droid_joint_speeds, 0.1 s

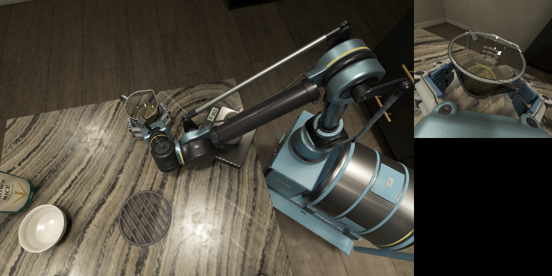R joints -50 21 118 -65 79 86, 885 403 46, 80 -43 -42, -47 -88 -1, 120. Camera 453 599 811, 22 -29 -93, -83 -55 -2

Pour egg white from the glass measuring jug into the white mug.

[0.08, 0.03, 0.00, 0.01, -0.07, -0.04, 0.00]
